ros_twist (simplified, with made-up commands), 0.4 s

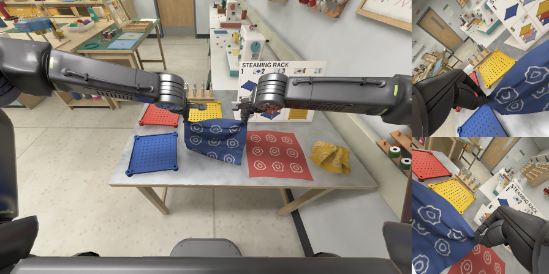R 526 -139 194, 0 0 -100, 100 2 0, 0, tips 8 32 105, 14 42 105, 5 38 53, -8 36 47, -18 35 43. L 525 73 194, 0 0 -100, -100 0 0, 0, tips 13 -33 105, 14 -44 106, 5 -38 52, -9 -36 47, -18 -35 43. Base. Head 0 50. Camera 131 0 565, 64 0 -77, 0 -100 0

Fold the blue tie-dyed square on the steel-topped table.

right_twist: {linear: {x: 0.050, y: 0.002, z: 0.082}, angular: {x: 0.00, y: 0.00, z: 0.02}}
right_gripper: {position: 0.000}
right_thumb: {thumb_x: 0.000, thumb_y: 0.000, thumb_z: 0.000}
right_index: {index_x: 0.000, index_y: 0.000, index_z: 0.000}
right_middle: {middle_x: 0.000, middle_y: 0.000, middle_z: 0.000}
right_ring: {ring_x: 0.000, ring_y: 0.000, ring_z: 0.000}
right_little: {little_x: 0.000, little_y: 0.000, little_z: 0.000}
left_twist: {linear: {x: 0.052, y: 0.001, z: 0.082}, angular: {x: 0.00, y: 0.01, z: -0.06}}
left_gripper: {position: 0.000}
left_thumb: {thumb_x: 0.000, thumb_y: 0.000, thumb_z: 0.000}
left_index: {index_x: 0.000, index_y: 0.000, index_z: 0.000}
left_middle: {middle_x: 0.000, middle_y: 0.000, middle_z: 0.000}
left_ring: {ring_x: 0.000, ring_y: 0.000, ring_z: 0.000}
left_little: {little_x: 0.000, little_y: 0.000, little_z: 0.000}
cmd_vel: {linear: {x: 0.000, y: 0.000}, angular: {z: 0.000}}
head: {pan: 0.00, tilt: 0.00}
